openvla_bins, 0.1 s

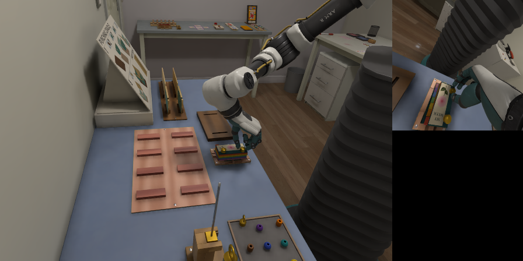R 154 46 801, -6 82 57, 100 4 4, 16, tips 15 31 124, 24 62 125, 6 62 125, -10 40 65, -21 39 59. Base. Camera 1310, 5 -82 -57

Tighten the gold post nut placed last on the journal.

128 128 128 128 128 128 42 128 128 128 128 128 128 128 128 128 128 128 128 128 128 128 128 128 128
